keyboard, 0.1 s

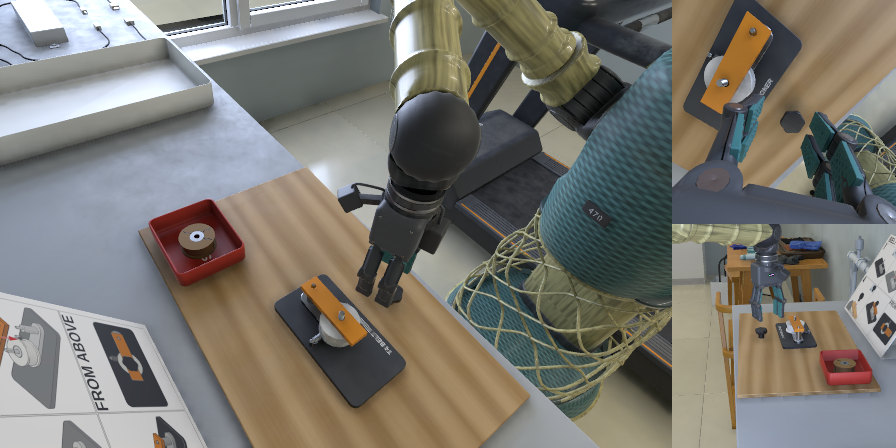R 115 455 332, -1 100 1, 51 0 86, 57. Camera 1397, 7 73 68, 100 -10 0

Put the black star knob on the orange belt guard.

> d5 f8 w2 q3
